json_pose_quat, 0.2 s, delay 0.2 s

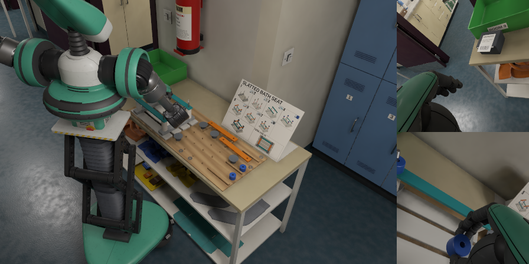R 437 -182 170, 1 2 -100, 71 -70 0, 26, tips 15 27 124, 24 68 126, 6 68 125, -10 43 56, -22 42 51. L 329 379 331, 0 0 -100, -100 -1 0, 96, tips 15 12 123, 21 -106 124, 4 -106 125, -13 -107 122, -28 -104 102. Base. Camera -1022 -634 1220, 75 13 -65, 18 -98 2
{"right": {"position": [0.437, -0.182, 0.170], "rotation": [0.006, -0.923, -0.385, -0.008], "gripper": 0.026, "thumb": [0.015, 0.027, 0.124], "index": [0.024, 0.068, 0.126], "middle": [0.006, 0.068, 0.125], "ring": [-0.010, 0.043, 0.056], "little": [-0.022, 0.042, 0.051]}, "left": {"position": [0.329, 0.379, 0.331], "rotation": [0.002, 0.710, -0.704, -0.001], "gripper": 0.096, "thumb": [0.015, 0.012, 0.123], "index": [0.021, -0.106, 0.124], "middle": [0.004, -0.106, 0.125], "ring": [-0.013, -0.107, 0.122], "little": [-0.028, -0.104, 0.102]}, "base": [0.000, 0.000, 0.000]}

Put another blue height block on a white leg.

{"right": {"position": [0.463, -0.084, 0.190], "rotation": [0.007, -0.889, -0.458, -0.011], "gripper": 0.011, "thumb": [0.016, 0.035, 0.123], "index": [0.023, 0.062, 0.124], "middle": [0.006, 0.063, 0.124], "ring": [-0.011, 0.042, 0.056], "little": [-0.021, 0.042, 0.051]}, "left": {"position": [0.328, 0.378, 0.331]}}
